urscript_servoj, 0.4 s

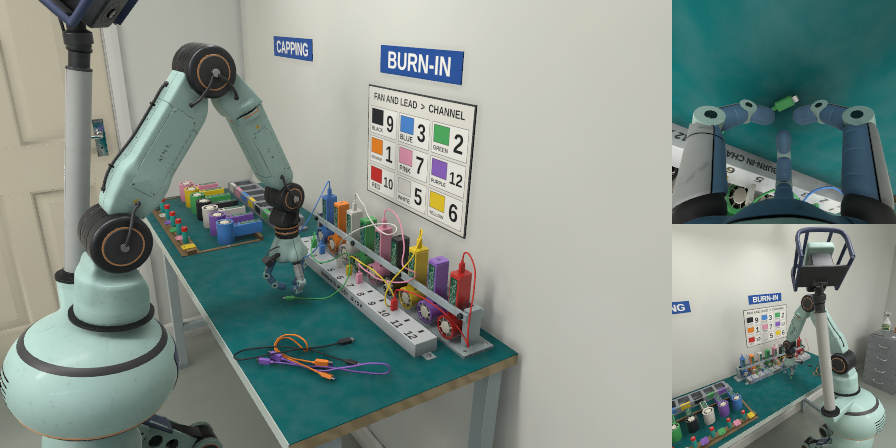R joints -7 19 127 -6 23 -80, 359 43 28, 3 -2 -100, -5 100 -2, 24, tips 0 -20 132, 17 10 133, -18 10 133. Torso joints 208. Base. Camera -134 -1077 683, 45 81 -37, 87 -49 -1
servoj([-0.1222, 0.3350, 2.2093, -0.1051, 0.3985, -1.4024])
rq_move(212)
set_thumb([0.000, -0.020, 0.132])
set_index([0.017, 0.010, 0.133])
set_middle([-0.018, 0.010, 0.133])
set_torso([0.208])
set_base([0.000, 0.000, 0.0000])

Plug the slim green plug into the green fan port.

servoj([-0.1167, 0.3865, 2.2277, -0.1241, 0.3289, -1.3810])
set_thumb([0.000, -0.020, 0.133])
set_middle([-0.017, 0.010, 0.133])
set_base([0.000, 0.000, 0.0001])
